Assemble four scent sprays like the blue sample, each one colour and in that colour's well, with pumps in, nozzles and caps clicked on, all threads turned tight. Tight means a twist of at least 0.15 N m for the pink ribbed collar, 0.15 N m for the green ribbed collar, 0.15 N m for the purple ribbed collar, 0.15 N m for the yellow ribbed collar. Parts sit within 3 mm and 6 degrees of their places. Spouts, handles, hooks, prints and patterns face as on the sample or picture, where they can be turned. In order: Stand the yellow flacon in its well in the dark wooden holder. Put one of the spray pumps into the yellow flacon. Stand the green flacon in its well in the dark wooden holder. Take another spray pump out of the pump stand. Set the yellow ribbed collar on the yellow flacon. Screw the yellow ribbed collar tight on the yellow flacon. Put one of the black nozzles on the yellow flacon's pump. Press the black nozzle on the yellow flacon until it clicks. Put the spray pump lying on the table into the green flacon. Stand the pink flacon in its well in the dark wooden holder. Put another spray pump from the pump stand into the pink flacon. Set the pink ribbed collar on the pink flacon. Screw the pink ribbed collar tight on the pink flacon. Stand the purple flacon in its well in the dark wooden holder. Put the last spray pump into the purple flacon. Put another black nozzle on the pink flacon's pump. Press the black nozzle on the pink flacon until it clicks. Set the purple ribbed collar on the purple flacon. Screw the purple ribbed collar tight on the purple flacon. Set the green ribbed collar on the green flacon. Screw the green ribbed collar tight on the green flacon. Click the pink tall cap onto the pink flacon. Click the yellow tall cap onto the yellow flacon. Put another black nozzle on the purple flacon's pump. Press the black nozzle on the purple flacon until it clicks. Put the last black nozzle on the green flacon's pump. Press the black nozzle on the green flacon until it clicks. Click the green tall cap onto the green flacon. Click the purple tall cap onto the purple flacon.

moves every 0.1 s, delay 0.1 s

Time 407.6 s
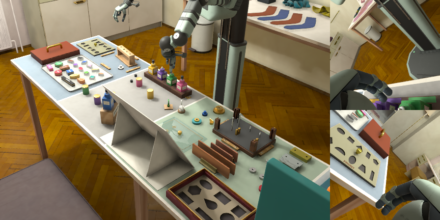C533 R424704837491600498406491466024t512521605i520557606m505558606r492534555e490601856 L507704660500600500485500401036t512485605i520436605m505437605r491466556e539615667

L502496501500486500500
L502499500500473500500
L502500500500463500500
L501499500500457500500
L501499500500455501500
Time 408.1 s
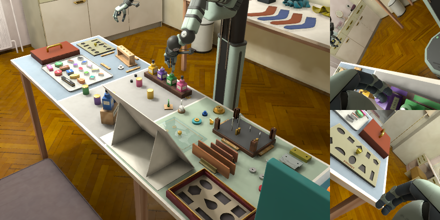C533 R424704836491600498406491466024t512521605i520557606m505558606r492534555e490601856 L507703660500600501530500405035t513484605i520436605m505437605r491466556e543609666

L502499500500456501500
L501499500500461500500e514481501
L501500499500468500500
L501500499499482500500
L501500499499494500500
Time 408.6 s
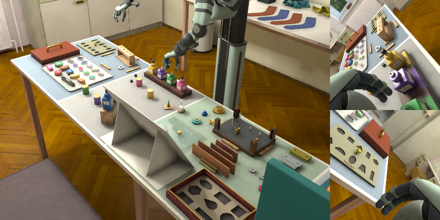C533 R424704837491600498406491466024t512521605i520557606m505558606r492534555e490601856 L508703660500600501585500448035t513484605i520436605m505437605r491466556e550597667

hold
hold
L501502501
L502507501
L501513501
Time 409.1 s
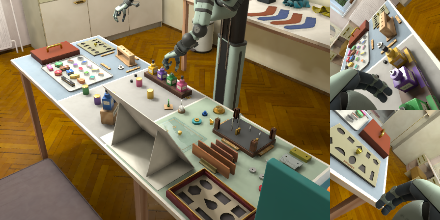C533 R424704837491600498406491466024t512521605i520557606m505558606r492534555e490601856 L507704660500600500586500449035t513484605i520436605m505437605r491466556e550597667

L501517500
L501516500
L501513501
L501507501
hold
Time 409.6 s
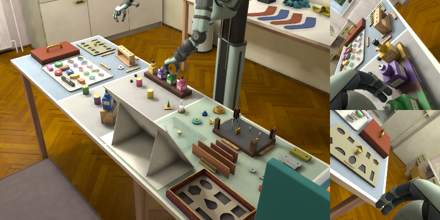C533 R424704836491600498406491466024t512521605i520557606m505558606r492534555e490601856 L507712661500600500586500449035t513484605i520436605m505437605r491466556e548603665

hold
Lt500498500i500501500m500502500
Lt500495500i500505500m500505500
hold
Lt500495500i500505500m500505500
Lt500496500i500505500m500505500
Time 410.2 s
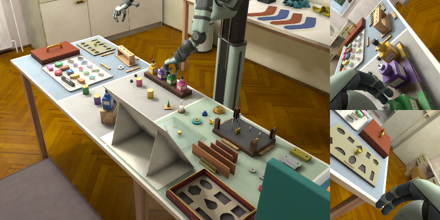C533 R424704836491600498406491466024t512521605i520557606m505558606r492534555e490601856 L507712661500600500586500449027t513480605i520441605m505441605r491466556e548603665

Lt500496500i500505500m500505500
Lt500501500i500505500m500505500
Lt500501500i500505500m501500500
Li500505500m500499500
Li500505500
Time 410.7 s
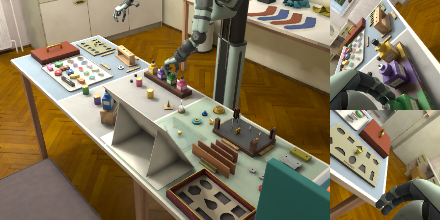C533 R424704837491600498406491466024t512521605i520557606m505558606r492534555e490601856 L507712661500600500586500449021t513480605i520448605m505446605r491466556e548603665

Lt500493499i500502499m500504499
Lt501485496i499504498m500507497r500500498
Lt501484496i499504498m500507498
Lt502484495i499507497m499508497r500500497
Lt502482494i499508497m499509496
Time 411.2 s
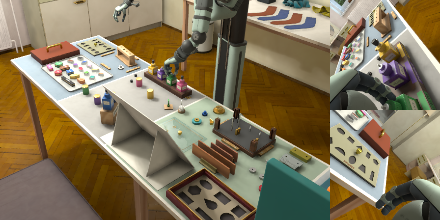C533 R424704837491600498406491466024t512521605i520557606m505558606r492534555e490601856 L507712661500600500586500449017t513477604i520449605m505446605r491466554e548603665

Lt502481494i499509497m499510496r500500498
Lm500510496r500500498
Lt501482494i498508497r500500498
Lr500500498
hold
Lr500499498
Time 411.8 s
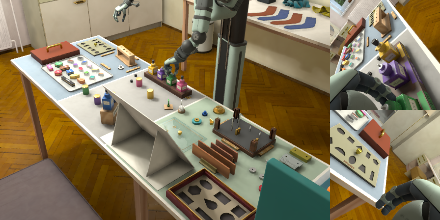C533 R424704837491600498406491466024t512521605i520557606m505558606r492534555e490601856 L507712661500600500586500449015t513476604i520450605m505447605r491466550e548603665

L501500500500502500500
L501500499500512500500
L501499499500520500500r500499498
L501499500501515500500
hold
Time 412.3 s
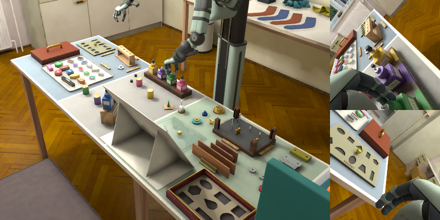C533 R424704837491600498406491466024t512521605i520557606m505558606r492534555e490601856 L507712660500600500575500434015t515476604i519450605m505447605r491465548e547605664

Lt498479493i499510497m500510496r500499500
Lt498476491i499511496m500511495r500499500
L501500500500502500500t498474489i498512495m500513494
L501500500500512500500
L500500500500520500500
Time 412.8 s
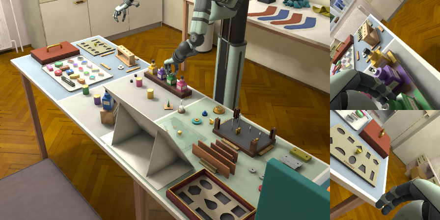C533 R424704837491600498406491466024t512521605i520557606m505558606r492534555e490601856 L508712661500600501571500430015t516476604i520450605m506447605r491464547e546606664

L500500500500515500500t496475490
hold
Lt495476490i499508497m498515493
hold
L501500500500502501500i499506498
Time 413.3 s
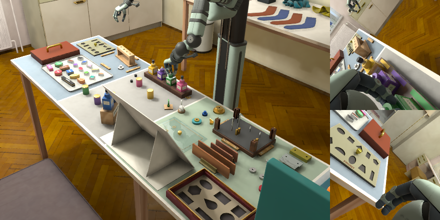C533 R424704837491600498406491466024t512521605i520557606m505558606r492534555e490601856 L507712661501600501558500419009t516473603i519455603m504447605r491464547e545609664

L500500500500512501500m501516492
L499500499500520500500i500502500m501517492
L499500499500515500500
Lt495480491
Lt494481491m502518491
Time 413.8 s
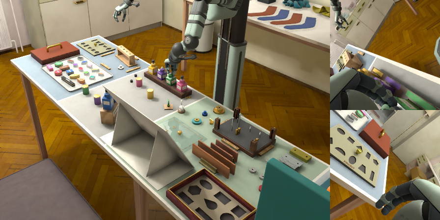C533 R424704836491600498406491466024t512521605i520557606m505558606r492534555e490601856 L508712661501600501540501408004t516470603i519458603m502447605r491464547e543612664

Lt494482492i499504497
Lt493485493i499503498m502514493
Lt491488495i500501499m500512495
Lt491491496i500498501m500510496
Lt492492497m500509496
Lt492492497i500498501
L498498499t493493498
L498495499
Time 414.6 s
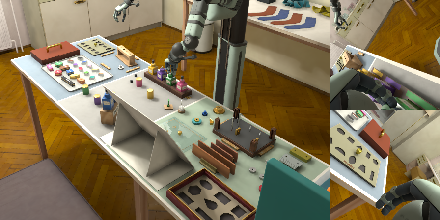C533 R424704837491600498406491466024t512521605i520557606m505558606r492534555e490601856 L508712661501600501540501408006t515471603i518458602m505448605r491464547e543612664

L498491499t493494498i501498501
L498487499m500508497
L498485499499501501500
L499486500t500491497m500506498
L501490501t503496499m500501500
